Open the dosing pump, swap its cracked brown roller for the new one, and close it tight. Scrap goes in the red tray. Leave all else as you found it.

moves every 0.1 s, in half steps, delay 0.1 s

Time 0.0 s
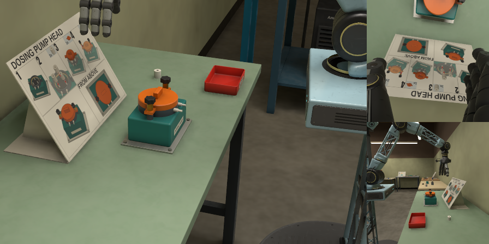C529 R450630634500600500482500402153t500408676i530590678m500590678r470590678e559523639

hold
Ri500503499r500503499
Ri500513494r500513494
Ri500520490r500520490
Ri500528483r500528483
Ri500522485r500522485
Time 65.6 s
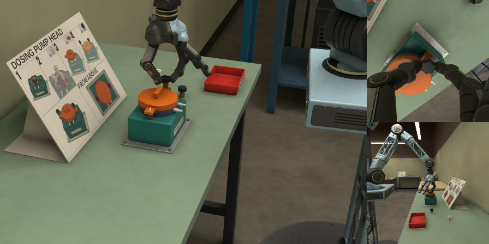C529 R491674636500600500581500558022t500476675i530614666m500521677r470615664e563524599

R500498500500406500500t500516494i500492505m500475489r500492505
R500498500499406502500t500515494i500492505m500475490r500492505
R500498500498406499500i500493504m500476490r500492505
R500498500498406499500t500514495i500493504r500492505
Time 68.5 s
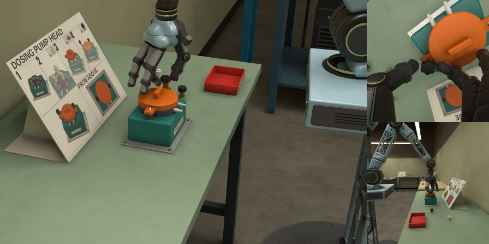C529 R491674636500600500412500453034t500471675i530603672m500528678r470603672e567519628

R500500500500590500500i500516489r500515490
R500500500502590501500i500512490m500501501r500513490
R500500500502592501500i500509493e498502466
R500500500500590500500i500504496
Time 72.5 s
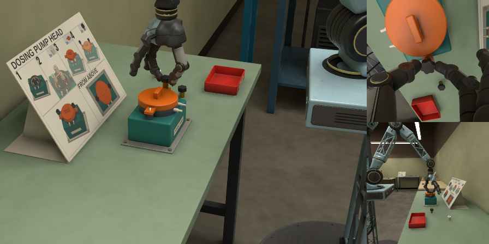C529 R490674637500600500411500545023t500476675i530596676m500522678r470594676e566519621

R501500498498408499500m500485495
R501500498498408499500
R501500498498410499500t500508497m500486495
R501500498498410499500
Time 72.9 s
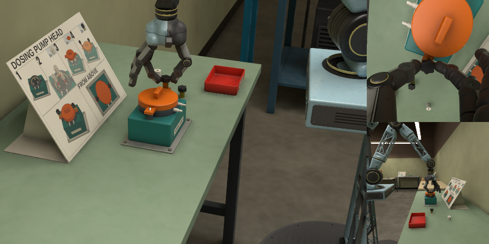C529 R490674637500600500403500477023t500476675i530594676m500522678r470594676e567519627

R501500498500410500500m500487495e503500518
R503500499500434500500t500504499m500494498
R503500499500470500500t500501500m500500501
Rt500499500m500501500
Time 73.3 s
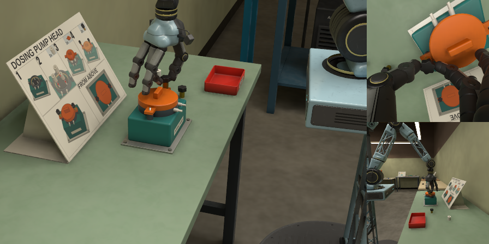C529 R490674637500600500430500429024t500475676i530594676m500522678r470594676e567519631

hold
Rt500499500m500501500
Rt500499500i500502499m500502500r500502499
R500500500t500495500i500506498m500506500r500506497
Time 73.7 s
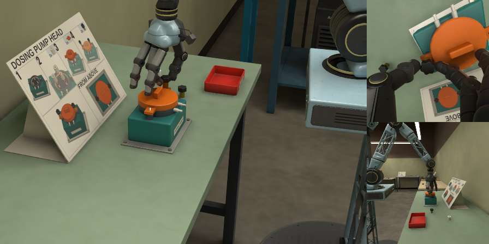C529 R491674636500600500431500428028t500474676i530594676m500524678r470594676e567519630

Rt500495500i500517491r500517491
Ri500520489m500503500r500520488
Ri500519488r500519488
R500500500500528500500i500514490r500513491
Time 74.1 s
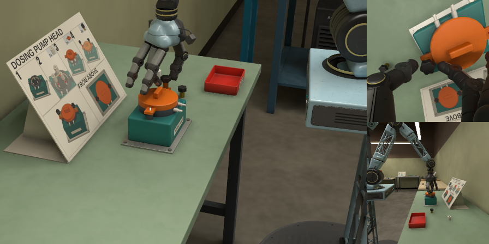C529 R491674636500600500430500428037t500469676i530615665m500529678r470614665e567519630

R500500500500566500500i500509493r500509493
R500500500500586500500i500505495r500506495
R500498500500590500500
R500498500500590500500i500503497
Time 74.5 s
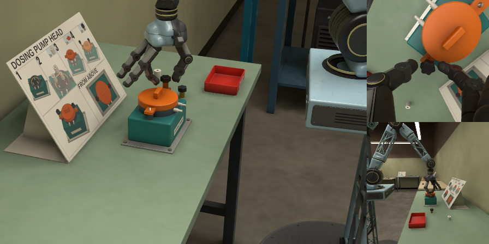C529 R490674636500600500402500479037t500469676i530621661m500529678r470624658e567519626

R500500500500590500500
R500500500500590500500i500505496
R500500500500590500500i500505496
R500500500503590499500i500503497
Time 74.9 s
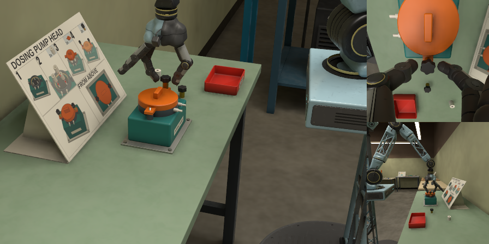C529 R490674636500600499412500547037t500469676i530624658m500529678r470625657e566519621

R500500500503590499500e497504465
R500500500500590500500
R502500501500590500500i500503497
R502500501502590501500i500504496
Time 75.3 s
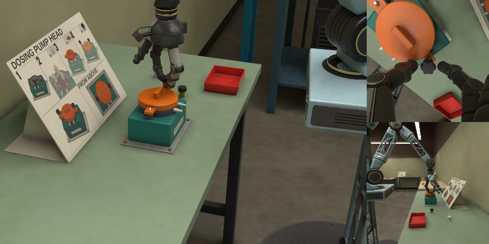C529 R491674636500600500462501593037t500469676i530622660m500529678r470625657e566520615

R500500500502590501500
R498500499500592500500
R498500499500592500500i500503497
R500500500502592501500e495510456
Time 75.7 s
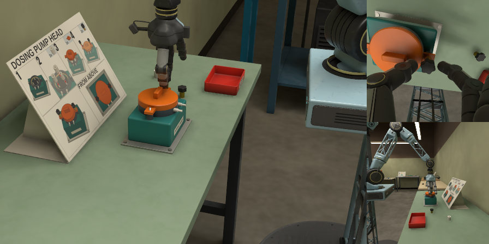C529 R490674636500600500532500595037t500469676i530622660m500529678r470625657e565521608

R502500501502594501500
R500500500500594500500
R500500500500594500500
R500500500500594500500i500503497
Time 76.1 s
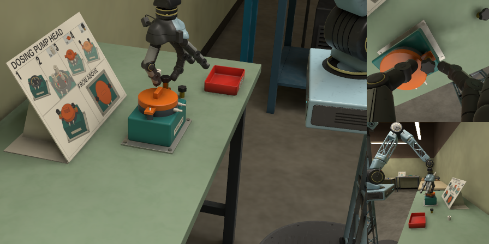C529 R490674636500600500587500550037t500469676i530621660m500529678r470625657e564524598

R500500500501594498500t500503500i500504497m500496500
R499500502501596498500t500505500m500494500
R500500500502586501500
R500500500502548501500t500505500m500495500
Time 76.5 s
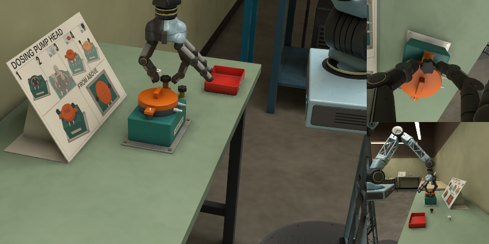C529 R491674636500600500598500481029t500472676i530624658m500524678r470625657e562528588

R500500500500500500500t500501500m500497499
R499500502500450500500t500507498i500497503m500488496r500497503
R502500501500414500500t500513495i500493506m500478491r500493506
R500500500500402500500t500516494i500493506m500475489r500493506
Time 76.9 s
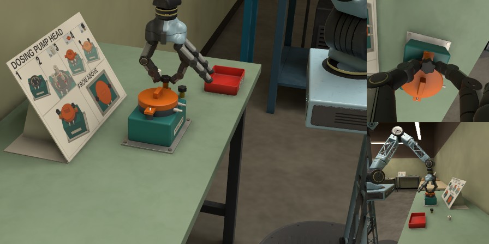C529 R491674636500600500599500510024t500475675i530622659m500521678r470622659e563526592

R499498502498404499500t500514495i500492506m500478491r500492506
R500498500498406499500t500514495i500492506m500478491r500492506
R500498500500406500500i500492506r500492506
R500498500500406500500i500492505r500492505
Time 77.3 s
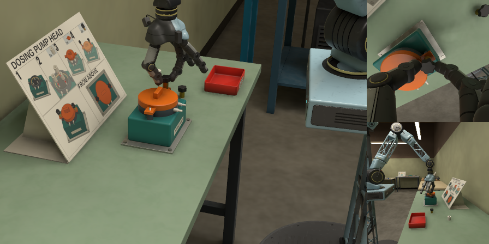C529 R491674636500600500567500574023t500475675i530612667m500521677r470613667e564523603

R498498499499406502500i500492505r500492505
R498498499497406501500i500493504r500493504
R500498500498406499500i500492504r500492504
R498498499500406500500
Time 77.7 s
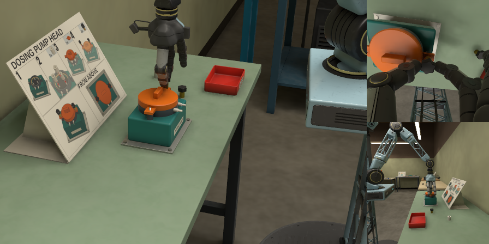C529 R491674637500600500500500600023t500476675i530603672m500521677r470603672e565521611

R500498500500406500500i500494503m500478492r500494503
R500498500498408499500i500494503r500494503e503496524
R501500498498410499500
R501500498498410499500
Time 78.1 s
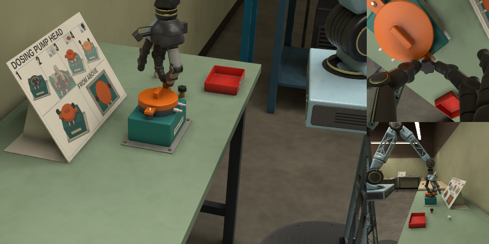C529 R491674637500600500435500576023t500476675i530596676m500521678r470596676e566520617

R501498498498410499500t500512496m500479492
R501500498498410499500
R501500498498410499500
R501500498498410499500m500480492
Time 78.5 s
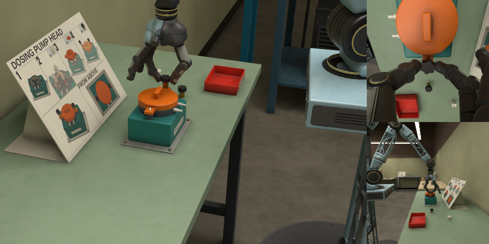C529 R490674637500600500401500517023t500476675i530595676m500521678r470595676e566519623

R501500498500410500500
R501500498500410500500m500480493
R501500498498408499500
R503500499498412499500t500510497m500483494
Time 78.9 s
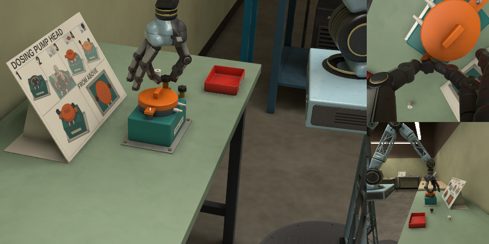C529 R490674637500600500414500449023t500475675i530595676m500521678r470595676e567519629

R503500499500440500500t500504499m500493498
Rt500500499m500501500
Rt500499500
Rm500501500
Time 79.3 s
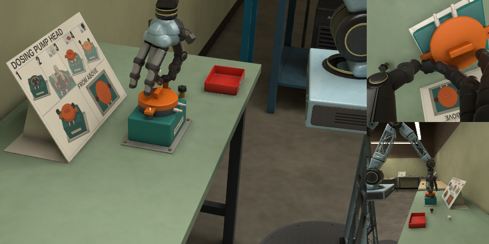C529 R490674636500600500431500428026t500474675i530595676m500523678r470595676e567519631

Rt500499500
R500500500500500500500t500498500m500502500
Rt500496500m500504500
hold
Rt500498500i500511494m500503500r500511494
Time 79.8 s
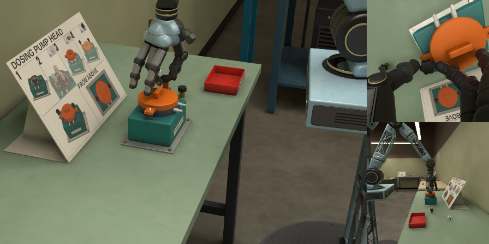C529 R490674636500600500431500428032t500471676i530595676m500526678r470595676e567519631

R502500501500506500500i500517491m500502500r500517491
R502500501500540500500i500520488r500520488
R500500500500576500500t500499500i500516489r500516489
R498500499501590498500i500513490r500512490
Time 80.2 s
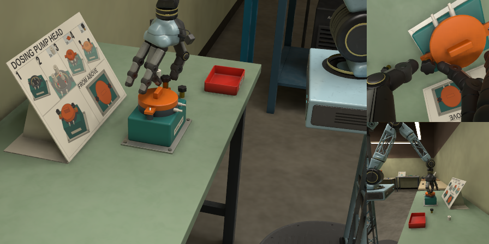C529 R491674636500600500417500444035t500470676i530613667m500528678r470613667e567519629

R500500500500592500500t500501500i500510492m500498500r500510492
R500498500500592500500t500504500m500495500
R500498500500584500500e497502470
R500500500500552500500t500504500m500495500
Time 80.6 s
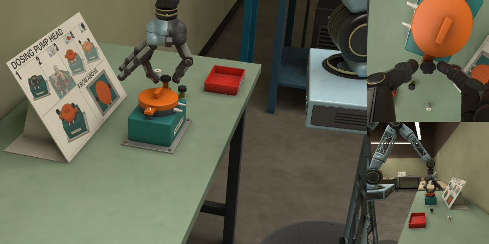C529 R491674636500600500401500511031t500471676i530625657m500526678r470625657e567519623

R501500498500512500500t500504500m500496500
R502498501500476500500t500501500m500496499
R502496501500452500500t500507498i500497503m500487495r500497503
R500498500500442500500t500511496i500492506m500480492r500492506
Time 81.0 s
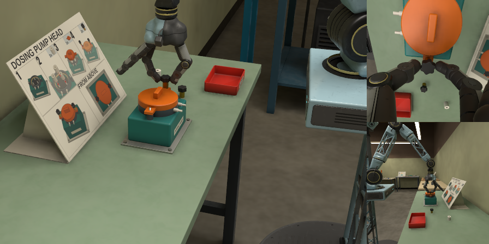C529 R490673636500600500401500513026t500474676i530625657m500524679r470625657e567519624

R500498500500444500500t500512495i500491508m500478491r500491508
R500498500500466500500t500513495i500492506m500479491r500492506
R500498500500488500500i500492506m500478491r500492506
Rt500514495i500492506m500476491r500492506
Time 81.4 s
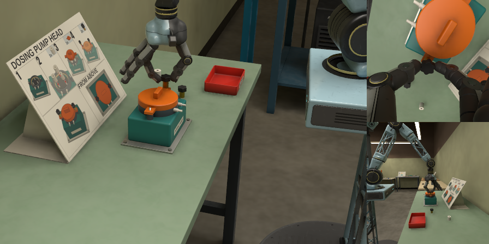C529 R491673636500600500402500481023t500476675i530615665m500522677r470615665e567519626

Rt500515495i500492505m500476490r500492505
R500498500i500492505r500492505
R500482500i500495503r500495503
R501466504500504500500t500514495i500494503m500476491r500494503
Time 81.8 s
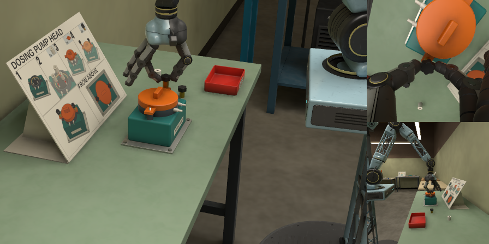C529 R490673636500600500402500481023t500476675i530605671m500521677r470605671e568518626

R506472521500522500500
R510494541500542500500
R516534562500564500500i500496502m500477491r500496502
R521566578500580500500t500513495i500496502m500478491r500496502
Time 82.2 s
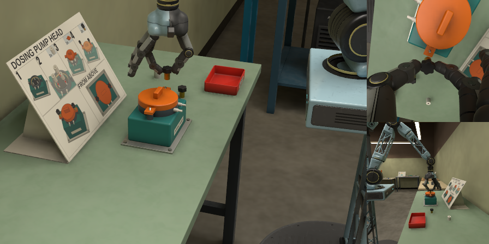C529 R492669643500600500400500503022t500476675i530600674m500521678r470600674e569518627

R523582585500586500500t500512496i500496502m500479492r500496502
R522584581500584500500i500497501r500497501
R518584561502564501500m500480492
R512582540502540501500i500498500r500498500
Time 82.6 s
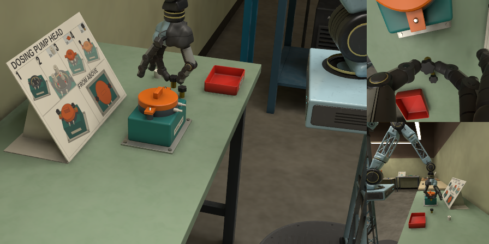C529 R497687660500600499421501562023t500476675i530596676m500521678r470596676e555525631

R506566519502520501500
R503548505
R501530498
R500520500
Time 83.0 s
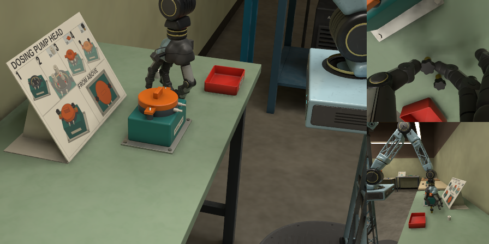C529 R498700664500600500430500571023t500476675i530594676m500521678r470594676e546531634

hold
R500502500t500509497m500485495
Rt500503499m500495499
Rt500499500m500501500
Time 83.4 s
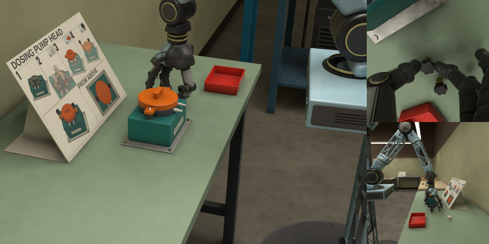C529 R498702664500600500430500571025t500475675i530594676m500522678r470594676e545532634

hold
Rt500499500
Rt500499500m500501500
Rt500497500i500502499m500503500r500502499
Rt500493500i500511495m500507500r500511495
Ri500520489r500520489
Rt500496501m500504500
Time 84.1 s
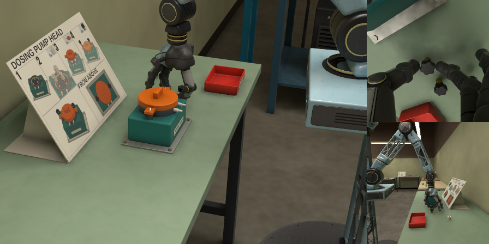C529 R498702664500600500430500571035t500470675i530600673m500528678r470600673e545532634

Rt500499501i500515490r500515490
R500494500i500512492r500511492
R500478500i500510493r500510493
R501456498t500502500i500507494m500498500r500507494
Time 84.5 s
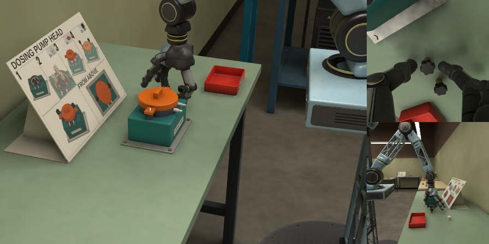C529 R498701664500600500430500571039t500468676i530620661m500530678r470619661e546531634

R500436494t500505500m500495500
R494426479500494500500t500505500
R484424446500480500500t500505500m500495500
R476428417501470498500t500505499i500502498m500494498r500499501
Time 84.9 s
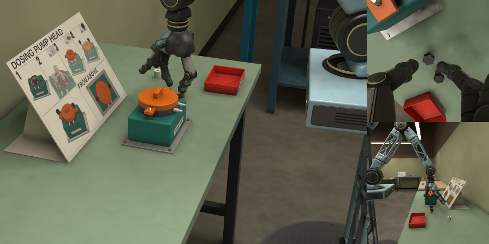C529 R497687660499600500427499568031t500472676i530621660m500526678r470624657e558523628

R473430403501466498500t500501500i500504497m500499500r500501500
R471432402499466497500i500505496
R473432403498466499500t500500501i500504496m500501501
R474438405500466500500
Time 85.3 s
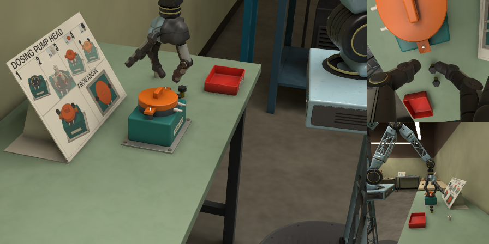C529 R491671639500600500412500548027t500474676i530624657m500524678r470625656e569518621

R475448408500466500500i500501499r500499501
R477468423498472499500t500500499i500504496
R485504455498486499500t500500499i500504496
R497526484499496497500e478510484
